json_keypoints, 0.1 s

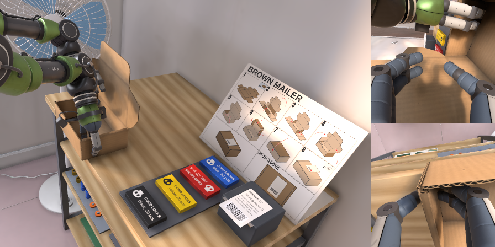R 493 -45 809, 6 -7 -100, 16 99 -6, 5, tips 0 -11 144, 12 11 145, -12 12 146. L 563 61 921, 4 -97 -22, -1 22 -98, 31, tips 0 25 145, 12 -23 147, -12 -23 147. Base. Camera 146 -711 1433, 61 57 -56, 74 -65 15
{"right": {"points": [486.5, -36.2, 928.1, 491.4, -57.1, 809.3, 495.2, -32.8, 807.8], "thumb": [0.0, -10.7, 143.8], "index": [11.5, 10.6, 145.3], "middle": [-11.5, 11.6, 145.5]}, "left": {"points": [558.9, 178.1, 947.3, 563.2, 66.8, 895.9, 563.8, 55.5, 945.6], "thumb": [0.0, 24.9, 145.3], "index": [11.5, -23.2, 146.5], "middle": [-11.5, -23.2, 146.6]}, "base": [0.0, 0.0, 0.000]}

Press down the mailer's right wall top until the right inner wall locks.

{"right": {"points": [510.3, -36.1, 929.0, 515.5, -54.7, 810.2, 518.5, -35.0, 808.9], "thumb": [0.0, 0.2, 139.0], "index": [11.5, 3.3, 142.5], "middle": [-11.5, 1.5, 141.5]}, "left": {"points": [559.1, 178.5, 947.4, 563.4, 67.2, 896.2, 563.9, 56.0, 945.0], "thumb": [0.0, 24.3, 145.1], "index": [11.5, -22.8, 146.1], "middle": [-11.5, -22.9, 146.3]}, "base": [0.0, 0.1, 0.000]}
